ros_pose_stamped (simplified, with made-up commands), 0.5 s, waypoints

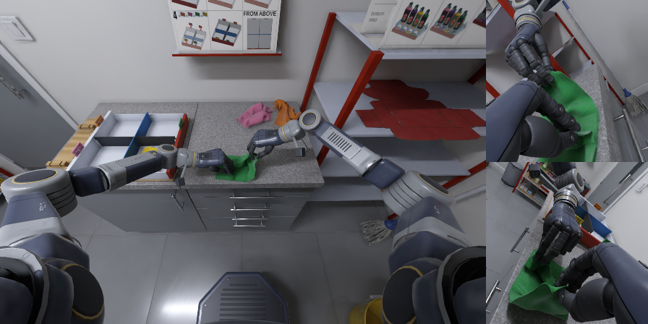R 547 -50 104, 3 26 -96, 12 96 26, 0, tips 17 46 122, 24 55 125, 6 53 124, -10 43 56, -22 42 51. L 520 56 43, 8 -52 -85, -15 84 -53, 0, tips 14 -40 125, 23 -49 125, 6 -51 126, -10 -43 56, -22 -42 51. Base. Head 0 52. Camera 110 0 633, 61 0 -79, 0 -100 0
right_pose: {position: {x: 0.5473, y: -0.0496, z: 0.1039}, orientation: {x: 0.063, y: 0.989, z: 0.133, w: 0.008}}
right_gripper: {position: 0.0000}
right_thumb: {thumb_x: 0.0168, thumb_y: 0.0456, thumb_z: 0.1218}
right_index: {index_x: 0.0236, index_y: 0.0550, index_z: 0.1245}
right_middle: {middle_x: 0.0059, middle_y: 0.0526, middle_z: 0.1235}
right_ring: {ring_x: -0.0100, ring_y: 0.0432, ring_z: 0.0558}
right_little: {little_x: -0.0218, little_y: 0.0420, little_z: 0.0506}
left_pose: {position: {x: 0.5204, y: 0.0561, z: 0.0433}, orientation: {x: -0.082, y: 0.958, z: -0.273, w: 0.020}}
left_gripper: {position: 0.0000}
left_thumb: {thumb_x: 0.0142, thumb_y: -0.0399, thumb_z: 0.1250}
left_index: {index_x: 0.0234, index_y: -0.0492, index_z: 0.1254}
left_middle: {middle_x: 0.0064, middle_y: -0.0506, middle_z: 0.1258}
left_ring: {ring_x: -0.0097, ring_y: -0.0428, ring_z: 0.0559}
left_little: {little_x: -0.0217, little_y: -0.0415, little_z: 0.0511}
base: {forward: 0.0000, left: 0.0000, turn_left: 0.000}
head: {pan: 0.000, tilt: 0.908}

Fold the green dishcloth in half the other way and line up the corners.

right_pose: {position: {x: 0.5485, y: -0.0145, z: 0.1117}, orientation: {x: 0.063, y: 0.989, z: 0.134, w: 0.009}}
right_gripper: {position: 0.0006}
right_thumb: {thumb_x: 0.0175, thumb_y: 0.0592, thumb_z: 0.1153}
right_index: {index_x: 0.0216, index_y: 0.0456, index_z: 0.1207}
right_middle: {middle_x: 0.0055, middle_y: 0.0464, middle_z: 0.1204}
right_ring: {ring_x: -0.0101, ring_y: 0.0428, ring_z: 0.0558}
right_little: {little_x: -0.0212, little_y: 0.0413, little_z: 0.0511}
left_pose: {position: {x: 0.5202, y: 0.0895, z: 0.0312}, orientation: {x: -0.107, y: 0.955, z: -0.276, w: 0.028}}
left_thumb: {thumb_x: 0.0171, thumb_y: -0.0606, thumb_z: 0.1167}
left_index: {index_x: 0.0206, index_y: -0.0398, index_z: 0.1218}
left_middle: {middle_x: 0.0054, middle_y: -0.0411, middle_z: 0.1206}
left_ring: {ring_x: -0.0098, ring_y: -0.0430, ring_z: 0.0558}
left_little: {little_x: -0.0211, little_y: -0.0407, little_z: 0.0519}
base: {forward: -0.0002, left: 0.0000, turn_left: 0.000}
